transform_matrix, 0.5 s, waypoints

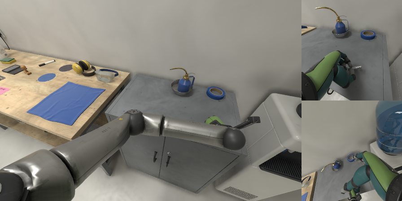R 573 -273 421, 21 81 -55, 86 -42 -30, 96, tips 15 -12 123, 21 106 124, 4 106 125, -13 107 122, -28 104 102. L 563 -166 35, 35 -39 -85, -76 -65 -1, 0, tips 17 -39 106, 18 -60 108, 7 -45 63, -10 -42 56, -22 -41 51. Camera 127 28 556, 68 25 -69, 34 -94 0
right matrix: 0.474 0.855 0.210 0.573 0.405 -0.423 0.810 -0.273 0.782 -0.299 -0.547 0.421; gripper: 0.096; thumb: 0.015 -0.012 0.123; index: 0.021 0.106 0.124; middle: 0.004 0.106 0.125; ring: -0.013 0.107 0.122; little: -0.028 0.104 0.102
left matrix: 0.545 -0.763 0.348 0.563 -0.653 -0.646 -0.394 -0.166 0.526 -0.012 -0.851 0.035; gripper: 0.000; thumb: 0.017 -0.039 0.106; index: 0.018 -0.060 0.108; middle: 0.007 -0.045 0.063; ring: -0.010 -0.042 0.056; little: -0.022 -0.041 0.051

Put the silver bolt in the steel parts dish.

left matrix: 0.448 -0.801 0.398 0.595 -0.771 -0.571 -0.281 -0.081 0.453 -0.181 -0.873 0.065; thumb: 0.017 -0.042 0.104; index: 0.018 -0.056 0.106; middle: 0.007 -0.045 0.064; ring: -0.010 -0.043 0.057; little: -0.021 -0.041 0.052
